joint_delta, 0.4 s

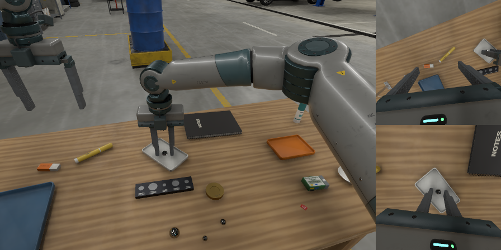R joints 102 7 -106 82 -77 78 -108, 630 45 18, 0 0 -100, 0 -100 0, 36. L joints 117 45 -104 86 109 -97 40, 643 331 198, 0 0 -100, 0 -100 0, 128. Torso joints 598. Camera 143 -3 487, 80 -5 -60, -6 -100 0

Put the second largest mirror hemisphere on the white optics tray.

R531502521493527533491520 L500500500501500500500500
